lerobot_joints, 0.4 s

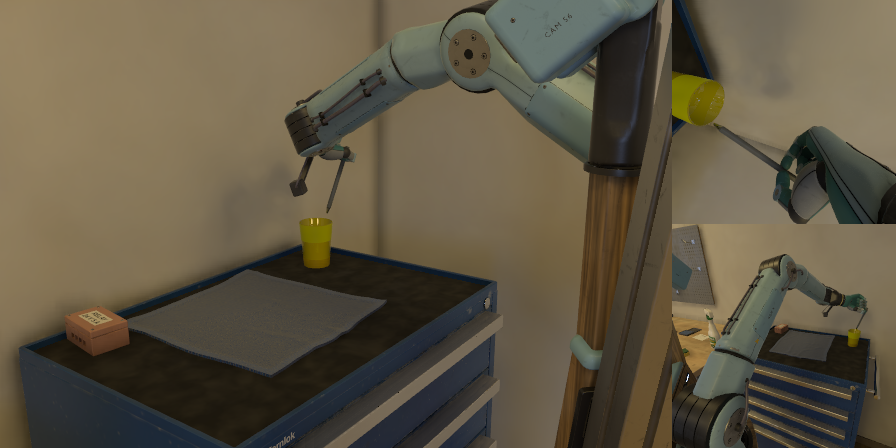R joints -49 50 -15 68 -82 48 41, 942 309 222, 53 -76 -37, 84 54 9, 0, tips 18 37 106, 19 54 108, 6 45 63, -10 42 56, -22 42 51. Torso joints 699. Camera -412 508 449, 96 -12 -26, -13 -99 -1
{"j1.pos": -48.8, "j2.pos": 50.3, "j3.pos": -14.9, "j4.pos": 68.1, "j5.pos": -82.0, "j6.pos": 48.2, "j7.pos": 41.2, "grip.pos": 0, "thumb_x.pos": 17.7, "thumb_y.pos": 36.5, "thumb_z.pos": 105.8, "index_x.pos": 18.9, "index_y.pos": 54.3, "index_z.pos": 107.8, "middle_x.pos": 6.4, "middle_y.pos": 44.9, "middle_z.pos": 62.6, "ring_x.pos": -10.3, "ring_y.pos": 41.8, "ring_z.pos": 55.9, "little_x.pos": -22.1, "little_y.pos": 42.2, "little_z.pos": 50.7, "t1.pos": 698.7}

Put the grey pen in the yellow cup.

{"j1.pos": -49.5, "j2.pos": 54.7, "j3.pos": -15.5, "j4.pos": 62.5, "j5.pos": -86.1, "j6.pos": 45.6, "j7.pos": 33.6, "grip.pos": 0, "thumb_x.pos": 18.2, "thumb_y.pos": 41.4, "thumb_z.pos": 103.3, "index_x.pos": 20.0, "index_y.pos": 48.9, "index_z.pos": 104.6, "middle_x.pos": 6.4, "middle_y.pos": 44.9, "middle_z.pos": 62.6, "ring_x.pos": -10.5, "ring_y.pos": 42.0, "ring_z.pos": 55.8, "little_x.pos": -21.5, "little_y.pos": 41.8, "little_z.pos": 51.0, "t1.pos": 698.6}
